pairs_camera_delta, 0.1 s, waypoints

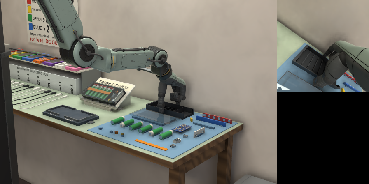R 130 58 1851, 0 96 28, 65 -21 73, 63, tips 20 0 148, 20 112 150, 8 53 90, -13 49 80. Camera 596, 0 -96 -28

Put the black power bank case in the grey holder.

position x=+0 y=-1 z=-1 rotation rx=-0.5 ry=-0.2 rz=-0.2 grip=-12 thumb thumb_x=+0 thumb_y=+9 thumb_z=+1 index index_x=+0 index_y=-8 index_z=+0 middle middle_x=+0 middle_y=+0 middle_z=+0 ring ring_x=+0 ring_y=+0 ring_z=-1
